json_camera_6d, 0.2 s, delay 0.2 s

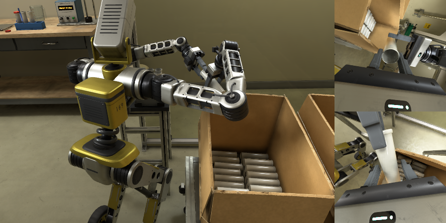R 208 -125 1246, -18 60 78, 86 -29 42, 58. L 174 -179 1273, 48 76 -44, 19 -58 -79, 41. Base. Camera 1483, -4 -86 -51
{"right": {"position": [0.208, -0.125, 1.246], "rotation": [-0.477, -0.747, 0.462, 0.860, -0.291, 0.418], "gripper": 0.058}, "left": {"position": [0.174, -0.179, 1.273], "rotation": [0.856, -0.294, 0.425, 0.193, -0.583, -0.790], "gripper": 0.041}, "base": [0.000, 0.000, 0.000]}

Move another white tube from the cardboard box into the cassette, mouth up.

{"right": {"position": [0.248, -0.072, 1.215], "rotation": [-0.381, -0.765, 0.519, 0.912, -0.220, 0.345], "gripper": 0.058}, "left": {"position": [0.130, -0.232, 1.305], "rotation": [0.851, -0.290, 0.438, 0.248, -0.512, -0.822], "gripper": 0.028}, "base": [0.000, 0.000, 0.000]}
